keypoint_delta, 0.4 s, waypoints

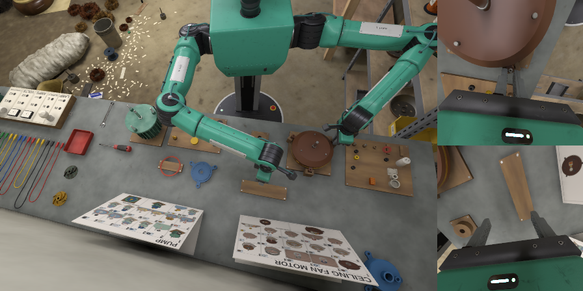R 89 877 230, 0 100 0, -38 0 -93, 80. L 429 957 395, 0 100 0, 18 0 98, 12. Base. Camera 1810, -11 92 38, 99 12 0

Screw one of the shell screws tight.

R500500500 L498500504486499498516499500 B500500500
